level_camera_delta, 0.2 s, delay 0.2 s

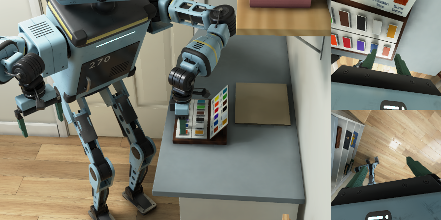R -431 1008 1255, 0 100 0, -81 0 -59, 110. L 3 1222 1484, 0 100 1, -8 1 -100, 52. Base. Camera 1286, -3 61 79, 100 5 0

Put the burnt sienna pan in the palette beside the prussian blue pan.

L523435509500500500508 B500500500
